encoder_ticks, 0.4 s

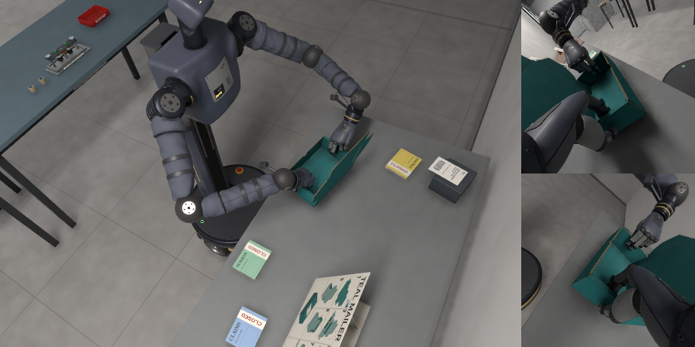R joints 48 41 -65 100 80 -59 -34, 477 -91 57, -1 -1 -100, 16 99 -1, 9, tips 15 29 125, 23 54 125, 6 53 125, -10 43 55, -22 42 50. L joints 48 34 -53 79 93 -77 -71, 529 135 61, 0 -5 -100, 16 98 -5, 11, tips 16 -33 122, 22 -59 123, 6 -60 122, -10 -44 56, -22 -41 52. Torso joints 747. Base. Camera 838 -760 1255, -36 45 -82, 86 51 -10
2599,2517,1309,3187,2953,1375,1659,9,15,29,125,23,54,125,6,53,125,-10,43,55,-22,42,50,2600,2438,1445,2943,3103,1171,1243,11,16,-33,122,22,-59,123,6,-60,122,-10,-44,56,-22,-41,52,747,0,0,2048

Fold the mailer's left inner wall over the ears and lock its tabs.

2604,2638,1367,3303,2939,1372,1824,32,15,22,125,23,69,125,6,68,124,-10,41,58,-22,40,54,2635,2491,1472,2953,3153,1162,1386,5,17,-44,120,23,-58,123,6,-58,122,-10,-41,64,-21,-40,58,748,0,0,2048
